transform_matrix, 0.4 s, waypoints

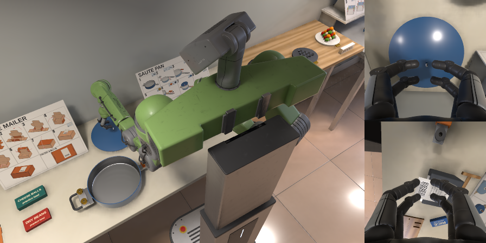R 330 -113 958, 0 0 -100, 95 32 0, 20, tips 19 -18 147, 18 18 146, -18 18 147, -18 -18 147. L 597 275 915, 0 1 -100, -7 100 1, 22, tips 18 19 131, 18 -19 130, -18 -19 131, -18 19 131. Base. Camera -414 365 2041, 57 -28 -77, -48 -88 -3
right matrix: -0.320 0.948 -0.001 0.330 0.948 0.320 0.001 -0.113 0.001 -0.001 -1.000 0.958; gripper: 0.020; thumb: 0.019 -0.018 0.147; index: 0.018 0.018 0.146; middle: -0.018 0.018 0.147; ring: -0.018 -0.018 0.147
left matrix: -0.998 -0.067 0.002 0.597 -0.067 0.998 0.005 0.275 -0.002 0.005 -1.000 0.915; gripper: 0.022; thumb: 0.018 0.019 0.131; index: 0.018 -0.019 0.130; middle: -0.018 -0.019 0.131; ring: -0.018 0.019 0.131
base: 0.000 0.000 0.000

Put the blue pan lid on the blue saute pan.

right matrix: -0.320 0.947 0.001 0.328 0.947 0.320 0.000 -0.113 0.000 0.001 -1.000 0.958; thumb: 0.019 -0.017 0.146; index: 0.018 0.019 0.146; middle: -0.018 0.019 0.147; ring: -0.018 -0.019 0.147
left matrix: -0.998 -0.067 0.004 0.595 -0.067 0.998 0.005 0.276 -0.004 0.005 -1.000 0.916; thumb: 0.018 0.020 0.130; index: 0.018 -0.019 0.131
base: 0.046 -0.003 -0.001
